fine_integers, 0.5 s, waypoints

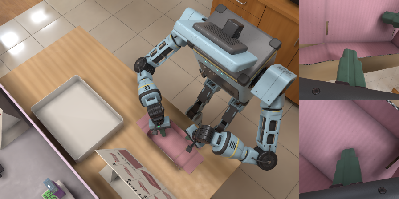R 455 -40 17, 0 32 -95, 76 -61 -21, 0. L 396 82 80, 1 -43 -90, -6 -90 43, 0. Base. Camera 916 399 1519, -32 -38 -87, -72 69 -3
45488,-4000,1669,-25793,-11942,-1900,0,39556,8209,8001,26995,-810,273,0,0,0,0

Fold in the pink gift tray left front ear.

45778,-3856,290,-25698,-12285,-1901,0,34237,11782,3128,27309,-1759,299,39,8,-9,-3
